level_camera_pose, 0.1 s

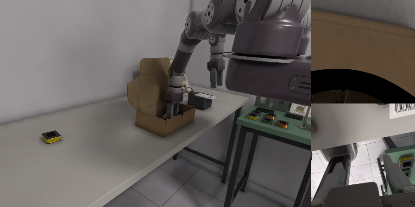R 332 198 1018, 12 99 -10, 63 0 78, 72. L 108 358 937, 0 100 0, 63 0 78, 39. Base. Camera 379, 2 30 95, 100 -7 0
R583549505512599490563500578072 L527589484500600500563500578039 B500500500

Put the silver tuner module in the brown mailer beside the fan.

R582548504512599491563500578032 L527589484500600500562500578051
